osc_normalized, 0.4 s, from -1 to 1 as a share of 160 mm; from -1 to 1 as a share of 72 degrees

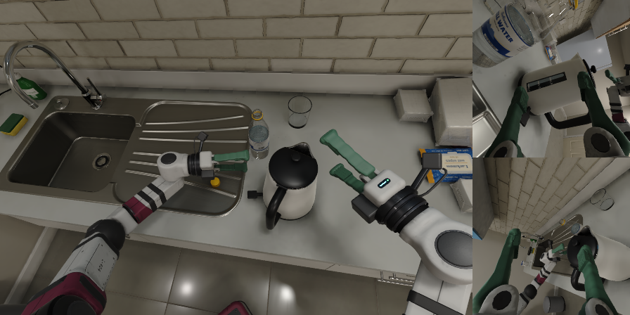R 575 196 336, 11 97 -23, 21 -25 -95, 100. L 493 401 125, 84 -53 -12, 1 -21 98, 88. Camera 332 88 741, 21 47 -86, 81 -58 -12

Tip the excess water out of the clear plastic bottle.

[0.000, 0.000, 0.000, 0.000, 0.000, 0.000, -1.00, 0.062, 0.136, 0.081, -0.231, 0.215, 0.123, -0.93]
